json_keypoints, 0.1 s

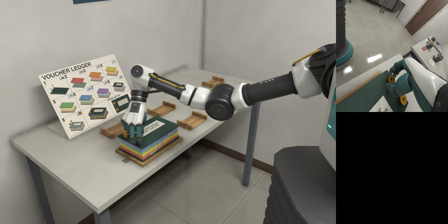R 567 -358 94, 0 0 -100, 20 98 0, 20, tips 14 29 124, 24 64 125, 6 64 125, -11 43 56, -22 42 51. Base. Camera 403 518 651, 6 -89 -45, -100 -5 -2
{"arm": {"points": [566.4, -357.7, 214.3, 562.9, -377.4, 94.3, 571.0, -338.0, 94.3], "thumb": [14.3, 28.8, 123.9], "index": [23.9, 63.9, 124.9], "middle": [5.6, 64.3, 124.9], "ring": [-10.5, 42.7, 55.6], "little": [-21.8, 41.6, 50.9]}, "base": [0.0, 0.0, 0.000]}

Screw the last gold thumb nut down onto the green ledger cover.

{"arm": {"points": [565.5, -356.9, 212.4, 559.9, -368.1, 92.4, 571.9, -345.7, 92.4], "thumb": [16.3, 44.8, 119.9], "index": [22.9, 57.9, 123.9], "middle": [5.6, 56.3, 121.9], "ring": [-10.8, 43.0, 55.2], "little": [-20.9, 40.7, 51.6]}, "base": [0.1, 0.0, 0.000]}
